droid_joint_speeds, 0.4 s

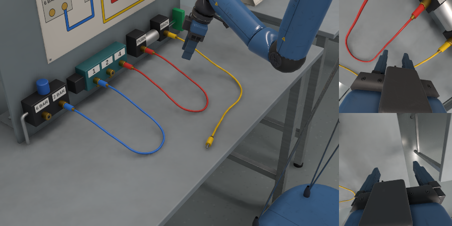R joints 3 22 88 0 -105 -3, 581 -241 134, 9 0 -100, 0 -100 0, 94. L joints -13 6 103 -15 -96 48, 518 171 109, 27 20 -94, 62 -79 1, 42. Torso joints 802. Base. Camera -362 1274 955, 52 -60 -61, -76 -65 -1

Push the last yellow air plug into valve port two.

[0.00, 0.00, 0.00, 0.00, 0.00, 0.00, 0.00, 0.13, -0.32, 0.26, -0.15, -0.09, 0.52, 0.55, 0.000, 0.000, 0.000, 0.000]
